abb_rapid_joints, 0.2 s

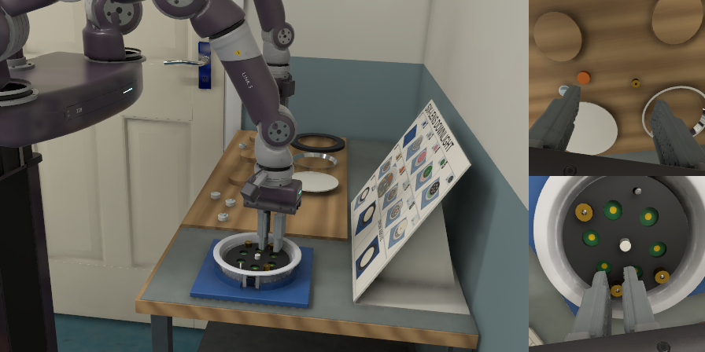R joints -23 56 30 66 0 29 -67, 479 -14 51, 0 0 -100, -100 1 0, 17. L joints 42 44 13 102 2 21 -54, 355 450 141, 1 -1 -100, 18 98 -1, 72. Torso joints 807. Base. Camera 718 -951 553, -25 90 -36, 96 28 4
T_ROB_R: MoveAbsJ [-22.6,55.6,30.2,65.7,0.3,28.5,-66.9], vmax, fine, tool0;
T_ROB_R: g_MoveTo 16.6;
T_ROB_L: MoveAbsJ [41.9,43.5,12.6,102.4,1.7,21.5,-54.0], vmax, fine, tool0;
T_ROB_L: g_MoveTo 72.5;
Set_torso [806.5];
Set_base [0.0,0.0,0.0];

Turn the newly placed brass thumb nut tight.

T_ROB_R: MoveAbsJ [-22.5,56.7,29.3,64.4,0.1,29.7,-94.3], vmax, fine, tool0;
